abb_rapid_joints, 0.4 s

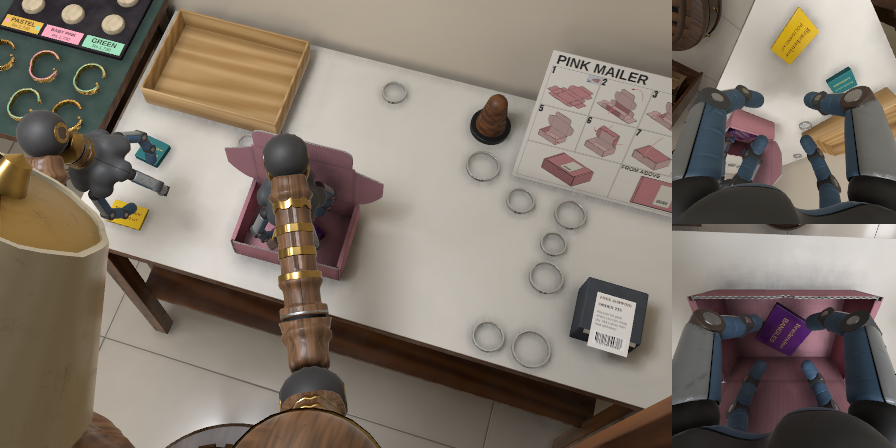R joints -21 19 -3 84 1 -102 -22, 632 0 878, 1 0 -100, 69 72 1, 90, tips 0 -55 179, 55 0 179, 0 55 179, -55 0 179. L joints 1 4 18 112 18 -106 -109, 592 311 957, 25 -26 -93, 14 96 -23, 83, tips 0 52 179, 52 0 179, 0 -52 179, -51 0 179. Torso joints 544. Base. Camera 50 -285 2301, 39 13 -91, 30 -96 -1
T_ROB_R: MoveAbsJ [-21.3,19.0,-2.9,83.6,1.0,-102.0,-22.0], vmax, fine, tool0;
T_ROB_R: g_MoveTo 90.1;
T_ROB_R: Set_thumb [0.0,-54.9,179.0];
T_ROB_R: Set_index [54.5,-0.1,178.8];
T_ROB_R: Set_middle [-0.1,54.8,179.1];
T_ROB_R: Set_ring [-55.1,-0.3,178.7];
T_ROB_L: MoveAbsJ [0.6,4.2,18.2,112.0,18.4,-105.8,-108.6], vmax, fine, tool0;
T_ROB_L: g_MoveTo 83.4;
T_ROB_L: Set_thumb [0.0,51.5,178.9];
T_ROB_L: Set_index [51.6,0.0,178.8];
T_ROB_L: Set_middle [0.0,-51.5,179.1];
T_ROB_L: Set_ring [-51.4,0.1,178.9];
Set_torso [544.5];
Set_base [0.0,0.0,0.0];

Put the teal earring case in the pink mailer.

T_ROB_R: MoveAbsJ [-16.8,15.0,-4.4,94.0,3.6,-104.5,-41.7], vmax, fine, tool0;
T_ROB_R: g_MoveTo 92.9;
T_ROB_R: Set_thumb [0.0,-56.5,178.9];
T_ROB_R: Set_index [56.2,-0.1,178.7];
T_ROB_R: Set_middle [-0.1,56.6,179.1];
T_ROB_R: Set_ring [-55.8,-0.3,178.6];
T_ROB_L: MoveAbsJ [2.4,19.0,14.4,89.9,2.1,-105.2,-114.1], vmax, fine, tool0;
T_ROB_L: Set_thumb [0.0,51.4,178.9];
T_ROB_L: Set_index [51.5,0.0,178.8];
T_ROB_L: Set_middle [0.0,-51.7,179.0];
T_ROB_L: Set_ring [-51.6,0.1,178.8];
